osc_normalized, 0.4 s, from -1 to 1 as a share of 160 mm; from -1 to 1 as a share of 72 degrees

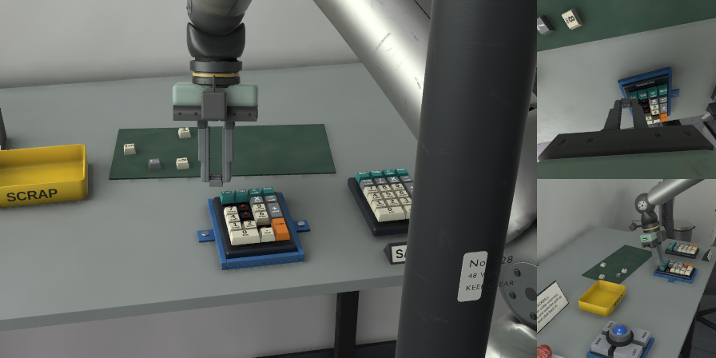R 565 213 64, -34 7 -94, -19 -98 0, 17. Camera -424 318 647, 84 -15 -51, -18 -98 0

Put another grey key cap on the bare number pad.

[-0.167, -0.065, -0.045, 0.012, 0.036, 0.136, 0.75]
